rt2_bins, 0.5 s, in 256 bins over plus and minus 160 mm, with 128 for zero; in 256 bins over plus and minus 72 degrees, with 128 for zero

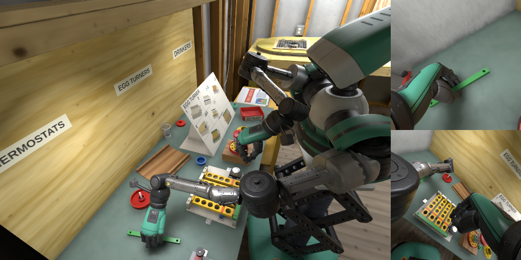R 327 158 265, 0 0 -100, 99 -13 0, 0, tips 14 40 121, 22 48 125, 4 48 124, -13 51 122, -28 53 109. L 656 332 17, 11 -1 -99, -8 -100 0, 13, tips 15 -33 124, 21 -60 125, 4 -62 125, -12 -59 122, -27 -59 109. Base. Camera 397 648 754, 16 -79 -60, -99 -15 -7

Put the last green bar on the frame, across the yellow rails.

0 128 128 170 128 128 128 255 130 143 122 127 120 123 129 124 125 128 128 128 128 128 128 126 124 172 128 128 124 230 128 128 128 128 128 128 128 128 128 128 128 128 128 128 128 128 128 128
